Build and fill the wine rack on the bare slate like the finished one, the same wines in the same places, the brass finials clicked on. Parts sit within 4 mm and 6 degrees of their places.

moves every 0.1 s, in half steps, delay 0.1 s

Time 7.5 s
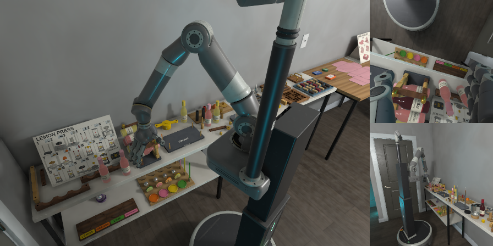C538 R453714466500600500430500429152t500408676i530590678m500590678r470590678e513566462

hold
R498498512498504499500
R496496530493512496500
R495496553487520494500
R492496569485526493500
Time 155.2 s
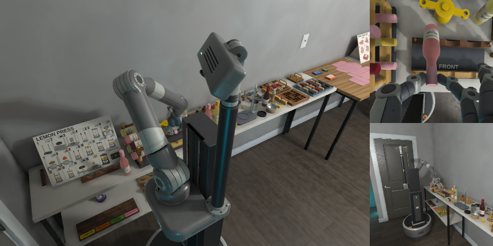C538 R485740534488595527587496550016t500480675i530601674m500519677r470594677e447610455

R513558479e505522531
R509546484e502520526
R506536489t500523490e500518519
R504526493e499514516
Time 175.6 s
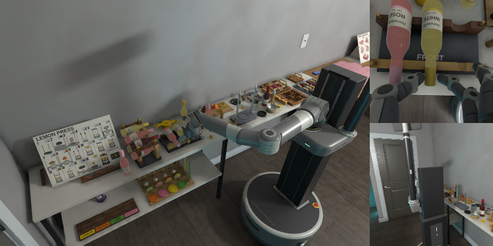C538 R505757536481591537587497550026t500473675i530594677m500523677r470594676e599687454

R501464503e497486501
R511442518495506496500t500496500i500513493m500506500r500513494e490464511
R526434542489516494500t500495500i500519490r500519489
R538436563484522493500i500523486m500506501r500522486
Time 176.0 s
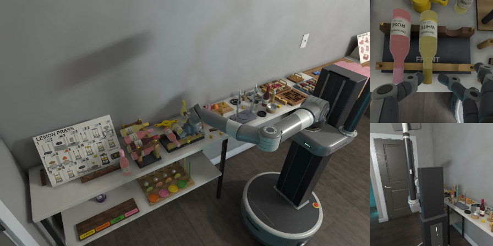C538 R507748539484592536588497547031t500472675i530601673m500526677r470602673e598683455

R542436571482524492500t500497501r500517488
R545438576480526491500i500510492r500511491
R547442576480526491500i500505496m500501500r500506495
R548446579479526493500t500499500i500505496e473446577
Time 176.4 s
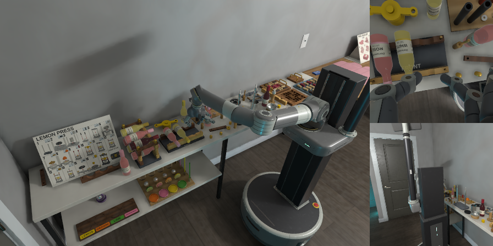C538 R518732556496597523596497528039t500468676i530621660m500530678r470623659e590665471

R550450579479526493500i500503497
R551454582478528495500
R553458582476528496500i500503497
R553462582476528496500
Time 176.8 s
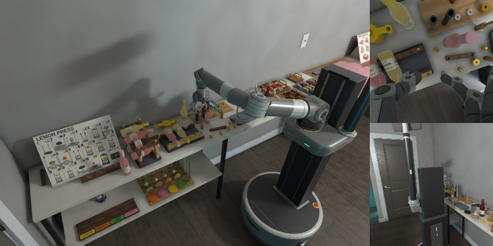C538 R528723572502600509599497510040t500467676i530621660m500530678r470624657e587656484

R553466582477528499500
R549470577479526500500r500500499
R545476569481522500500i500504496e501480587
R534492551487516502500r500502498
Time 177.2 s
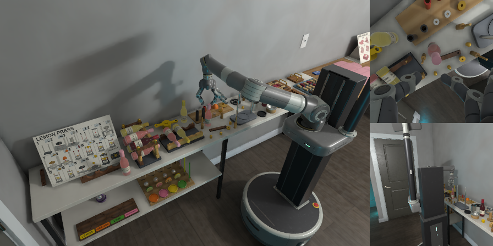C538 R539716589503600491599496490040t500467676i530622660m500530678r470623659e586647506

R519514527493510502500
R506518508i500503497
R501510503
hold
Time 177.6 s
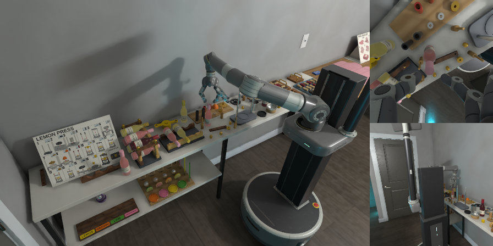C538 R543718594501599486599497484040t500467676i530621660m500530678r470623659e586647515

R500500500500500500500
Ri500503497
R499508497
R497522497
R496534499i500503497
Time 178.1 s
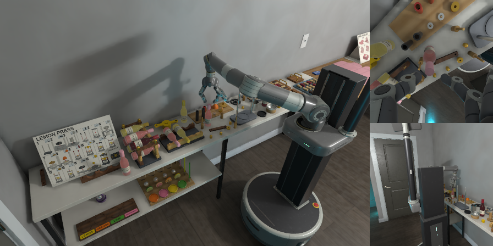C538 R543719594501599486599497484040t500467676i530620661m500530678r470623658e585647515

R498538499
R500532500i500503497
R500524500i500503497
R500514500500500500500i500503497
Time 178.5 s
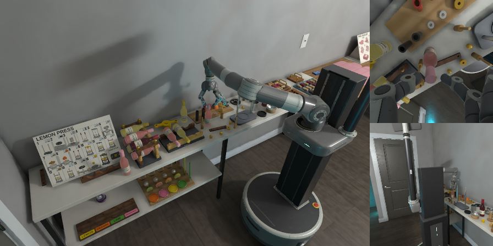C538 R542726594501599486599497484040t500467676i530619662m500530678r470623658e584652515

Ri500503497
hold
Rt500504500i500508493m500496500r500502498
Rt500512500m500488500
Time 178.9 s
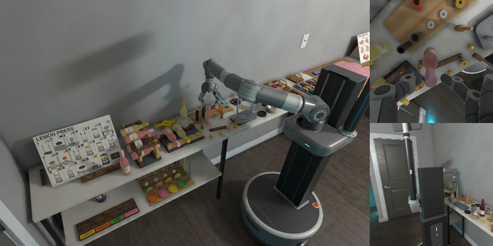C538 R542728594501599486599497484040t500467676i530616664m500530678r470623658e584653515

Rt500512500m500488500
Rt500504499m500495498r500502498
Rt500513495i500501499m500481492r500499501
Rt500521491i500497503m500469485r500495504
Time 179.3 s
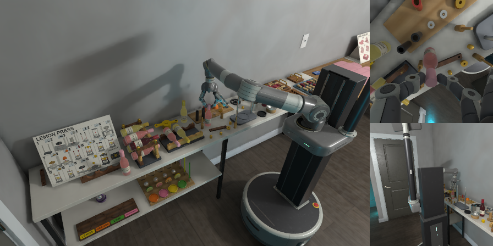C538 R542728594501599486599497484021t500476676i530621660m500520677r470622659e584653515

R500496500t500528487i500493505m500460478r500492506
R501472498t500529486i500492506m500459477r500492507
R501444498t500529486i500492506r500492506
R496420492503496499500i500492505r500492505
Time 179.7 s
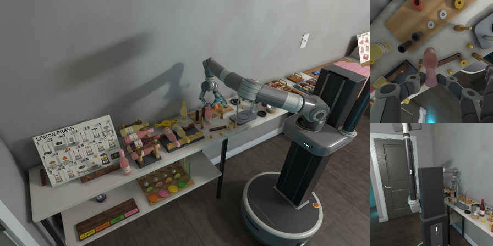C538 R542725594501599486599496484016t500478675i530613666m500518676r470613666e584651515

R492406485505492497500t500528487i500494504m500460478r500492505e517460487
R483402469511486499500i500496502r500493504
R476406457515482499500t500527487i500495503m500461478r500493504
R469416448520476498500
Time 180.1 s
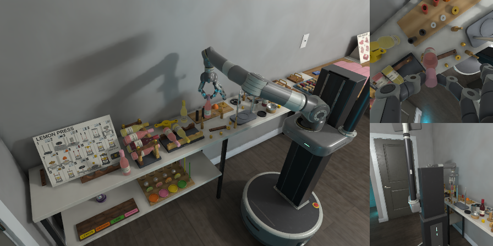C538 R540705589503600492600497491016t500478675i530606671m500518676r470604672e588642511

R463426446521472499500i500495503m500461479r500495502
R456442448523472501500
R454460455522472503500t500526488m500462480r500496501
R449480464524470504500i500499500r500496502
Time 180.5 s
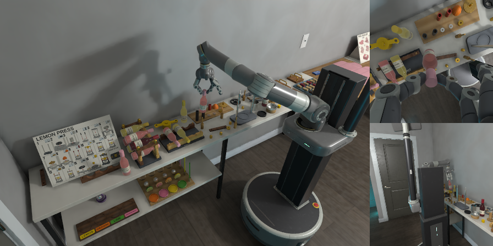C538 R529689577502599511599496514016t500478675i530601674m500518677r470597675e592637496

R444496471523470506500
R440512478523470507500e496534454
R437528486522472509500i500497501
R435552492522472509500
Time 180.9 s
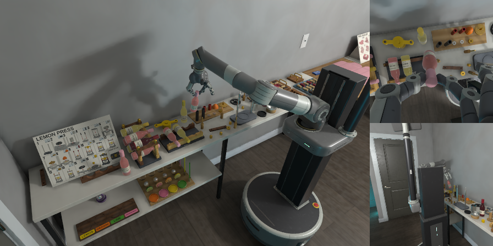C538 R518691573495596526594496533016t500478675i530600674m500518677r470595677e592641489

R440568497520474511500i500496501m500463480
R456576498514482509500
R475576500510490508500
R489562503
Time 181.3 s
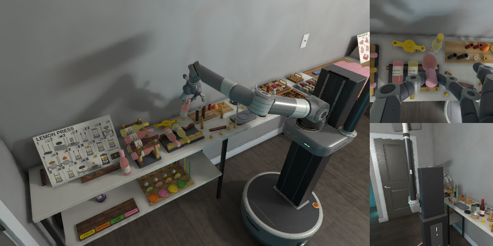C538 R505708572484592536587496549016t500478675i530595676m500518677r470594677e589653481

R499540502503498503500
R504518501
hold
hold
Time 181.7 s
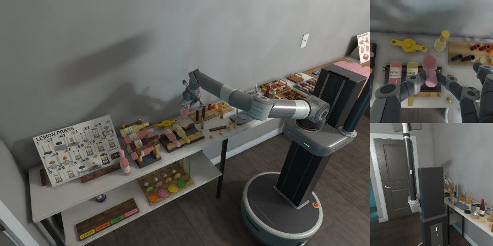C538 R505714572483591537587497550016t500478675i530595676m500518677r470594677e589656479

hold
R501518503
R501538504e492526498
R504548501
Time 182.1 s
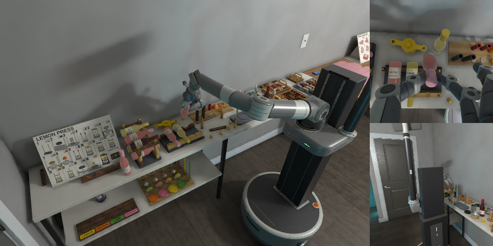C538 R505717573483591537587497549016t500478675i530595676m500518677r470594677e589657479

R509544490
R520532471
R528522454
R530522447
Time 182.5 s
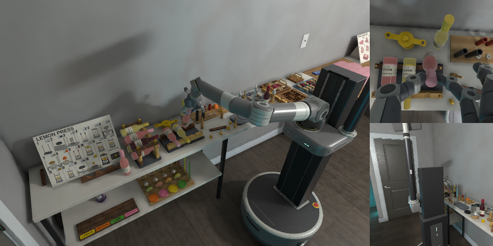C538 R508726569482591537587497549016t500478675i530595676m500518677r470594677e589662475

R530528447
R530540447500500500500e526522447
R530552447e524528451
R526560452e522530459
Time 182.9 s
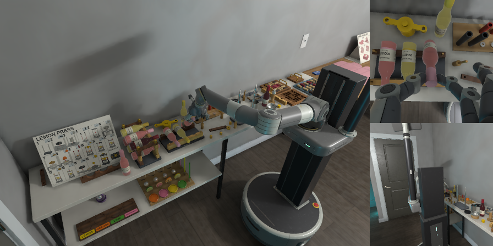C538 R514734557482591537587497550016t500479675i530595676m500518677r470594677e595664462

R522564459e517534468
R519566468e512534477
R514564475e511534480
R512552483e506526489
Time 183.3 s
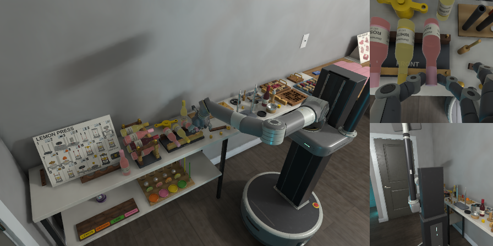C538 R519748549482591537587497549016t500479675i530595676m500518677r470594677e600672454

R506540489e501518496
R504530493e501514498
R504522495498500499500e501512498
R503512499
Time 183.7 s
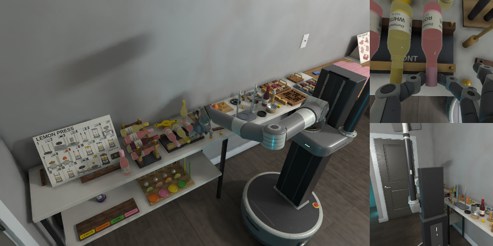C538 R520756546482591537587497549016t500479674i530595676m500518677r470594677e601677451

hold
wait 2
R501500498
R503502497t500519492m500471487
R503502497t500507498m500490497
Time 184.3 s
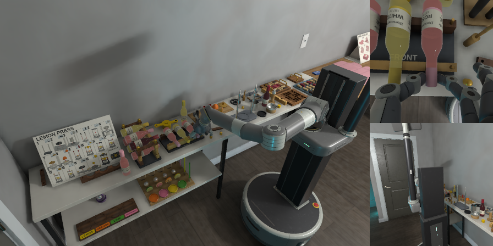C538 R521757546482591537587497549016t500479674i530595676m500518677r470594677e602678451

Rt500499500m500501500
R501500498t500498500m500502500
Rt500497500m500502500
Rt500497500m500503500
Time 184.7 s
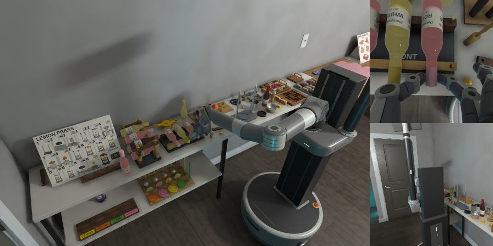C538 R521757546482591537587497549020t500477675i530595676m500521677r470594677e602678451

Rt500497500i500502499m500503500r500502499
Rt500498499
hold
hold
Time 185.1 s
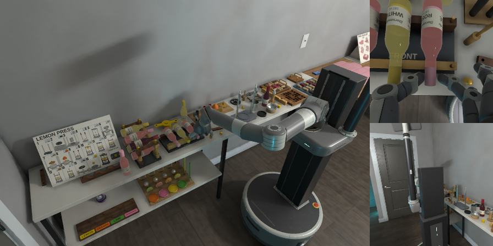C538 R521757546482591537587497549027t500473675i530596675m500524677r470596676e602678451

R500494500
R500474500
R501450503i500502499r500502499
R508428509500502500500t500499501i500515492m500502500r500515492
R513416517498504499500t500498501i500519489m500503500r500519489
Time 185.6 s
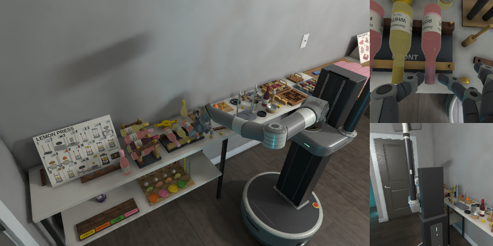C538 R521750546482591537587497549028t500473674i530598674m500524677r470597675e602671451

R524416531497506497500t500497501i500516490m500503500r500518489e497446516
R535420547497508497500t500498501i500512492r500514489e493450523
R545432561495512496500i500509493r500510492
R554440568495514496500i500507494m500501501
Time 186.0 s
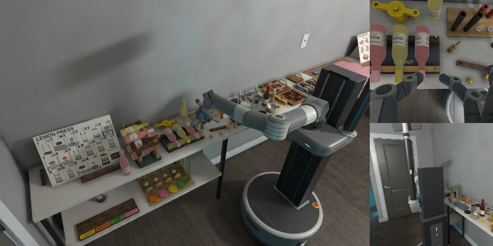C538 R526733552484592536589497546033t500471675i530617663m500527677r470618663e602662454

R556444573495514496500r500503497
R556446573493514496500i500503498r500501499
R556446573492514498500r500501499
R556448573494514498500r500504496
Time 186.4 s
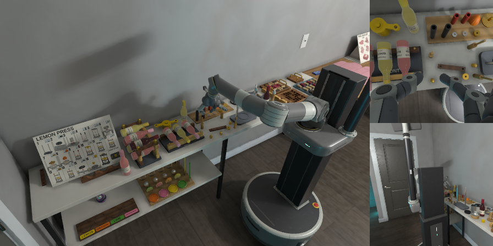C538 R539721568490594533593497536035t500470676i530625657m500528678r470622660e599651463

R556446573495514496500r500503497e487464553
R557446571495514496500r500503497
R556448573494514498500r500504496
R558448574492514498500r500504496
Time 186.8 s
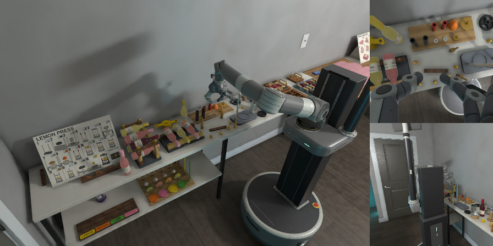C538 R551709584495596529596497526035t500470676i530625657m500528678r470622660e597641474

R557450575492514498500
R559456576494514498500
R561466577494516498500
R563474579492516498500
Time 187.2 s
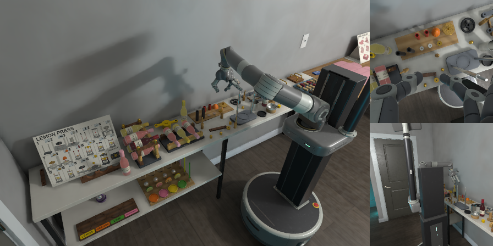C538 R565698600499597524599497516035t500470676i530625657m500528678r470622659e596632490

R565484584492516498500e494488584
R565492584494516500500e493494586
R566504582494516500500e497498587
R566514582494516500500e500502590
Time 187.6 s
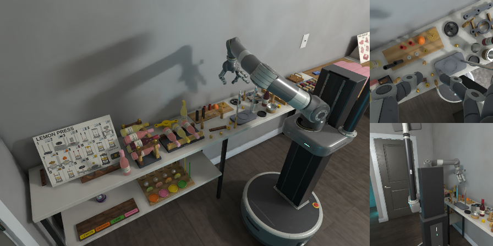C538 R581694621503598518600497502035t500470676i530625657m500528678r470622659e595628514

R563522584494514500500e501510593
R564526582494514500500e503514594
R564530580493516502500e506518592
R563532579495516503500
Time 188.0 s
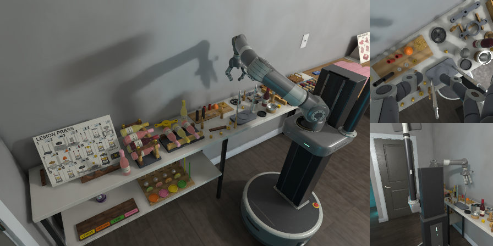C538 R594699637505599512600496492035t500470676i530625657m500528678r470622659e596630530

R563532579496514501500
R564532580494514500500
R564532580493516502500
R563532579495516503500
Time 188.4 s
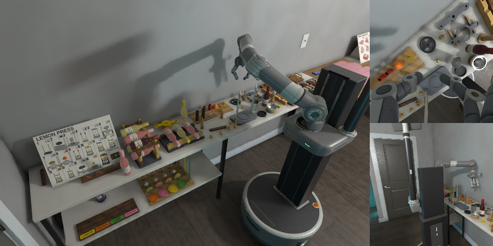C538 R608706654505600506598496481035t500470676i530625657m500528678r470622659e600635552

R559540576495514503500
R555552570497514503500
R545572557497510503500
R533586540497506501500e517558550
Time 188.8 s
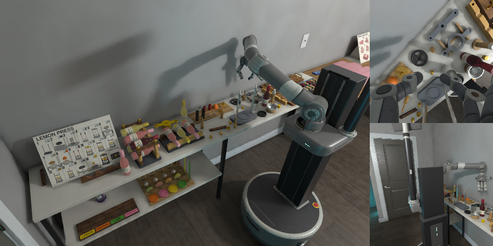C538 R621715671504600500595496470035t500470676i530625657m500528678r470622659e609644573

R516588522500504500500e498558525
R504580508
R498560499
R499540497
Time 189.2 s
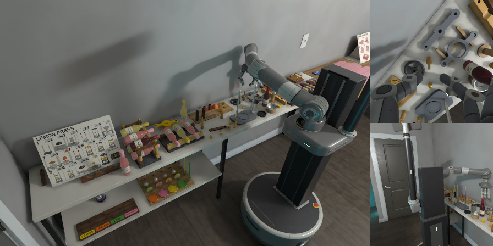C538 R626734677504600498594496467035t500470676i530625657m500528678r470622660e612655581

R501520498
hold
R498498499
hold
